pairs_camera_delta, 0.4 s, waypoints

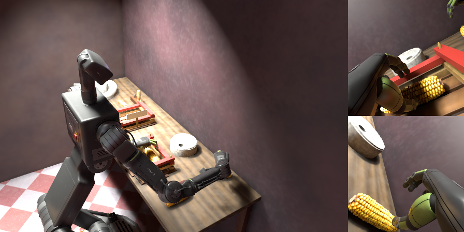R 250 263 1607, 21 50 84, -8 -85 52, 65, tips 15 7 125, 24 87 126, 6 87 126, -10 41 66, -22 39 60. L -128 212 1719, 51 66 56, -73 67 -12, 52, tips 15 -13 124, 24 -80 125, 6 -80 125, -10 -40 61, -21 -39 56. Base. Camera 1175, 5 -84 -53

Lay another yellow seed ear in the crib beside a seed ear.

R: position x=+0 y=+13 z=+9 rotation rx=-3.5 ry=+2.1 rz=-1.5 grip=-6 thumb thumb_x=+0 thumb_y=+5 thumb_z=+0 index index_x=+0 index_y=-3 index_z=+0 middle middle_x=+0 middle_y=-4 middle_z=+0 ring ring_x=+0 ring_y=+0 ring_z=-1 little little_x=+1 little_y=+0 little_z=-1 | L: position x=+17 y=-7 z=+10 rotation rx=+0.8 ry=+0.2 rz=-0.2 grip=-1 thumb thumb_x=+0 thumb_y=+0 thumb_z=+0 middle middle_x=+0 middle_y=+0 middle_z=+0 ring ring_x=+0 ring_y=+0 ring_z=+3 little little_x=+0 little_y=+0 little_z=+3 | base forward=+0 left=+0 turn_left=+0.0
